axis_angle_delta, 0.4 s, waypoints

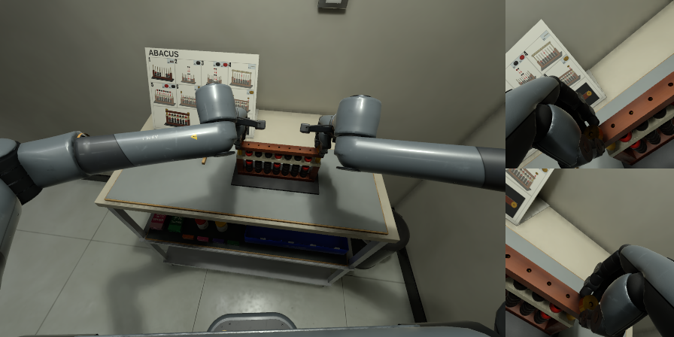R 554 -205 175, 1 0 -100, 98 -18 1, 15, tips 12 30 123, 25 59 124, 6 64 125, -13 40 61. L 590 25 176, 1 0 -100, -98 17 -1, 15, tips 18 -31 123, 25 -64 125, 6 -62 123, -13 -40 61. Camera 126 -1 634, 61 -2 -79, -3 -100 0

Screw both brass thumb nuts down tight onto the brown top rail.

right position: 0.0 -0.2 0.0; rotation: 0.00 0.03 -1.00 14.2; gripper: 0.1; thumb: 1.1 3.2 -1.3; index: -0.1 -1.3 -0.5; middle: 0.0 -1.7 -0.8; ring: 0.0 0.1 -0.3
left position: 0.0 -0.1 0.1; rotation: 0.00 0.00 -1.00 13.9; gripper: 0.0; thumb: 0.2 -3.0 -1.3; index: -0.1 1.8 -0.7; middle: 0.0 1.2 -0.5; ring: 0.0 -0.1 -0.3
